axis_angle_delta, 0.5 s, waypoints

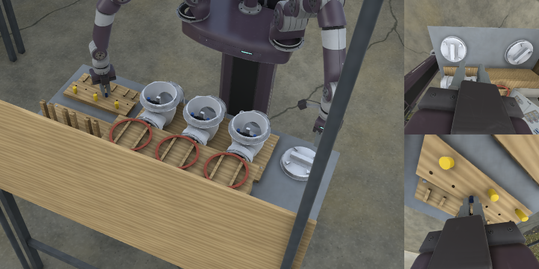R 317 -464 42, 0 1 -100, 71 -70 -1, 11. L 408 432 282, 0 0 -100, 99 -17 0, 30. Base. Camera 1574 491 1559, -61 -25 -76, -41 91 3

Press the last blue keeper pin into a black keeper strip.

right position: 0.1 0.1 2.6; rotation: 0.15 -0.29 0.94 0.1; gripper: 0.0
left position: 0.0 0.0 0.0
base: 0.0 0.0 0.0
